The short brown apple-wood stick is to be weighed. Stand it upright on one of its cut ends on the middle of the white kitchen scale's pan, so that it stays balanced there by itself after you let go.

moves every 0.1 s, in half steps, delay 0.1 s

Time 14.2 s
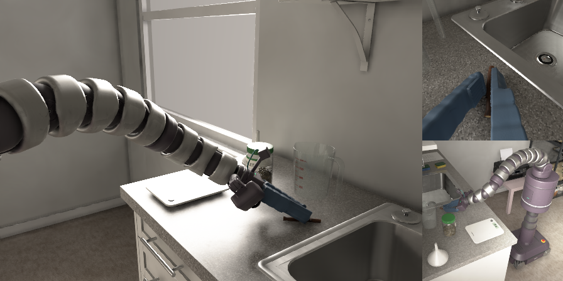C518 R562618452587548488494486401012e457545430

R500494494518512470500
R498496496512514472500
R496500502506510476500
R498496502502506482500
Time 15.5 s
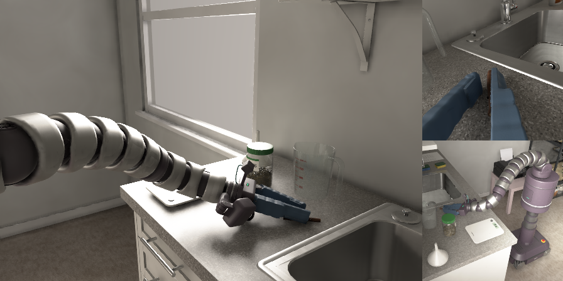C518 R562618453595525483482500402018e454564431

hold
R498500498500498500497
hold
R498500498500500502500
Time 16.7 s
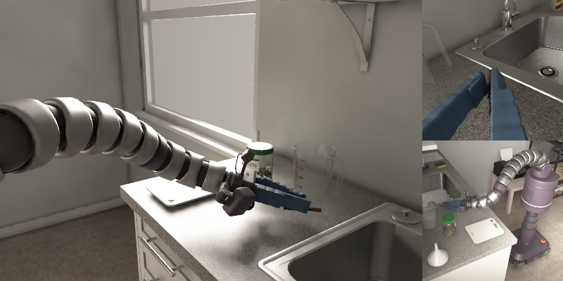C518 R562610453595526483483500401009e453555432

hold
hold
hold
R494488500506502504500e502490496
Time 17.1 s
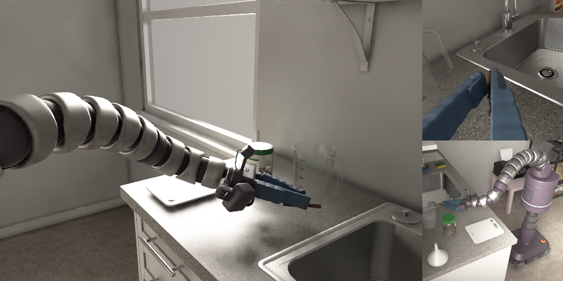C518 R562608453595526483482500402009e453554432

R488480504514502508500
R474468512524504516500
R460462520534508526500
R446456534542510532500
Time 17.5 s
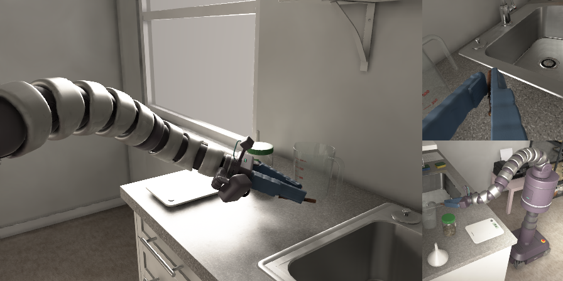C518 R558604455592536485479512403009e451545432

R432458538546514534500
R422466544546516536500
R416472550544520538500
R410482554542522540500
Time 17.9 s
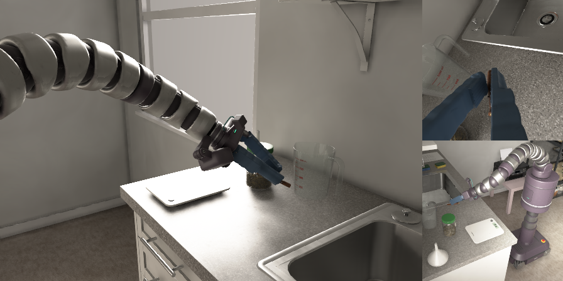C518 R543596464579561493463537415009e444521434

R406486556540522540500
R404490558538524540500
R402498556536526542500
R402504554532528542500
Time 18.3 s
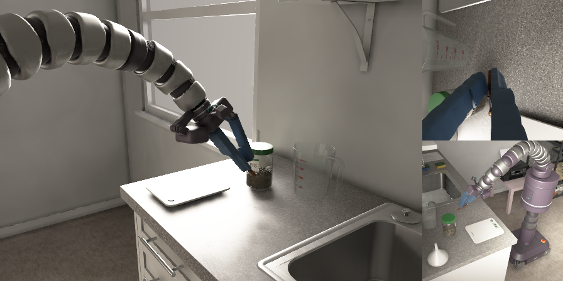C518 R522594478558582503438546437009e440507435

R404508552530530542500
R408512550528530544500
R412516548526530546500
R418520542522532546500
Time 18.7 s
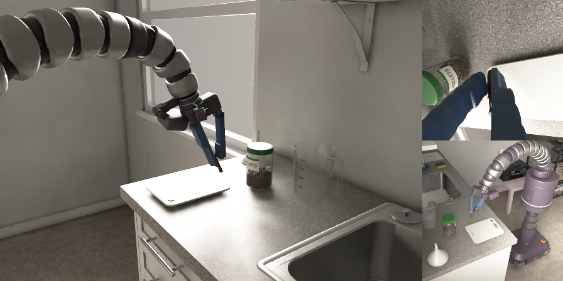C518 R502596490531594513413534463009e440504436

R424520538520532546500
R440518530516526540500
R458514520510520532500
R476512508506514522500
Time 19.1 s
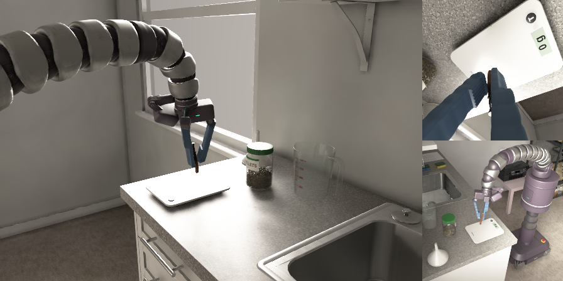C518 R487600499506597523401509487009e444509437

R484506504504508514500
hold
hold
hold
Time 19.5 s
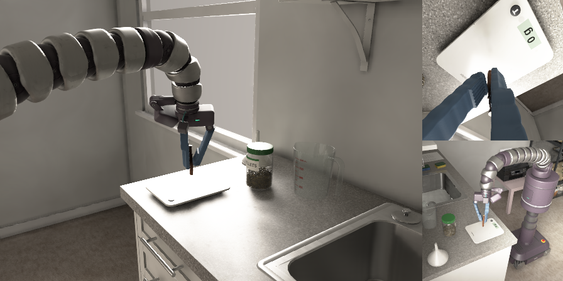C518 R484601501499597525400501493009e447513438

hold
hold
R502498496
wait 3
R500504498502500502500
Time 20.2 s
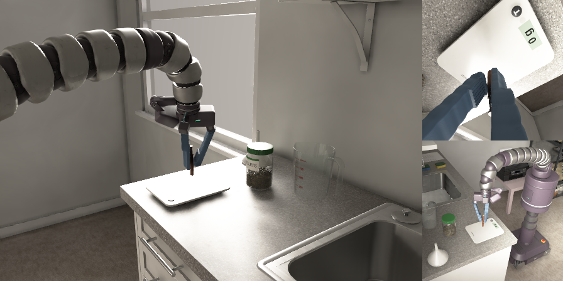C518 R484602500499597525400501493009e447514437

R500514498
R502524498
R500528498
R498526498
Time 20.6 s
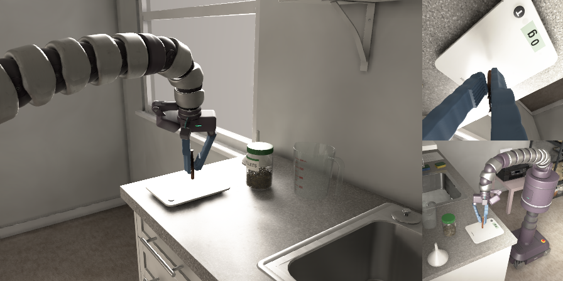C518 R485606501498597526400500493009e448516438

R498520496
R498512496
R500504498
hold
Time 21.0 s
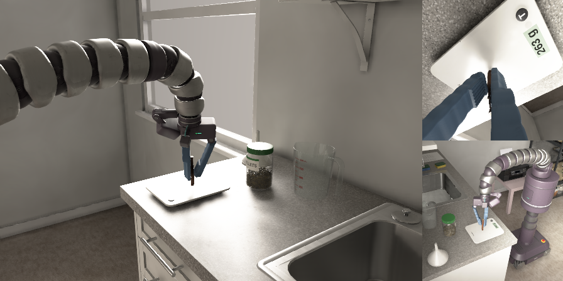C518 R485610500498597526400500493009e448518438

hold
R500502498500500500540
hold
hold
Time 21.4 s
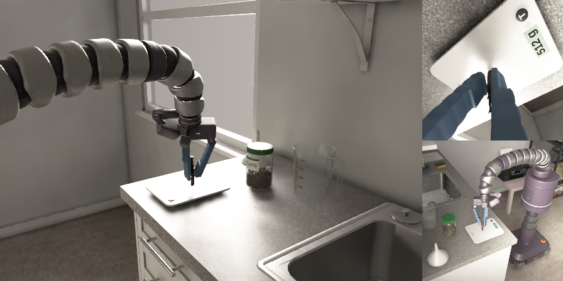C518 R485611500498597526400500493015e448518438

hold
hold
R500494498
R498494498
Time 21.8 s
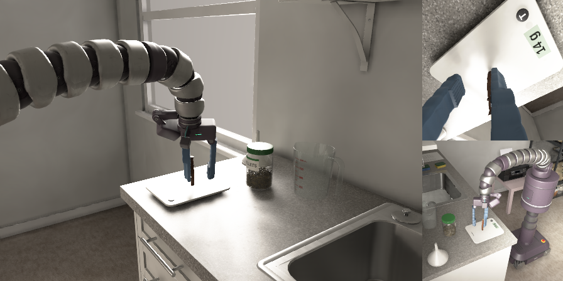C518 R485611500498597526400500493049e448519438

R492492496
R488486488
R484476478
R484466466
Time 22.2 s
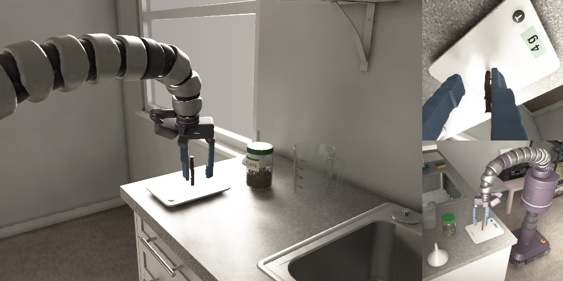C518 R482609498498597526400500493049e447513436

R490452460
R494444448
R498432440
R496428434
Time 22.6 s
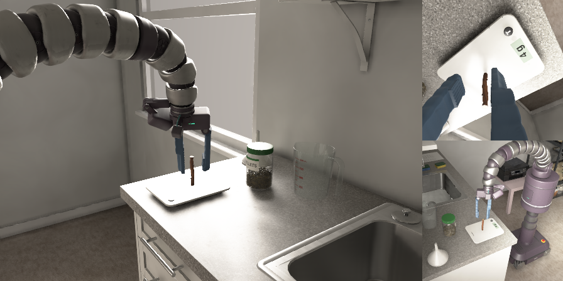C518 R481600490499596527400500493049e446503429

R500422436
R502434446
R502454462
R500476480
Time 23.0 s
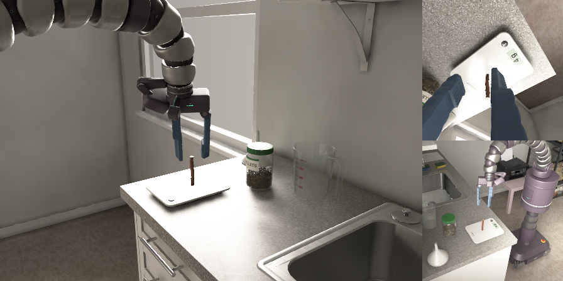C518 R480585477498596527400500493049e444487416

R500488492
hold
hold
hold
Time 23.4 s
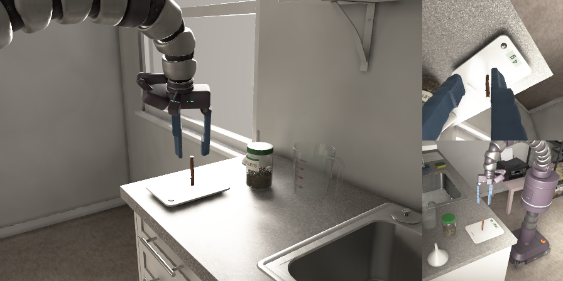C518 R481584476498597526400500493049e444487416

hold
R498494498
hold
hold
hold
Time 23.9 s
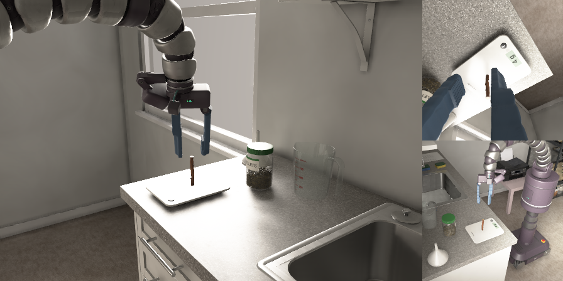C518 R480583476498597526400500493049e444487416

hold
hold
hold
hold
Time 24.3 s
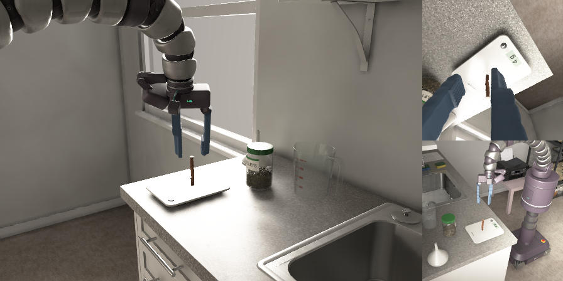C518 R480583476498597526400500493049e444487416

hold
hold
hold
hold
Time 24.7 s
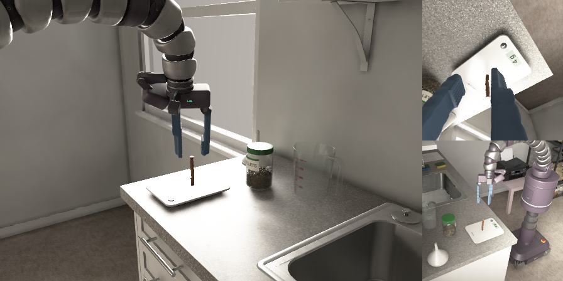C518 R480583476498597526400500493049e444487416

done
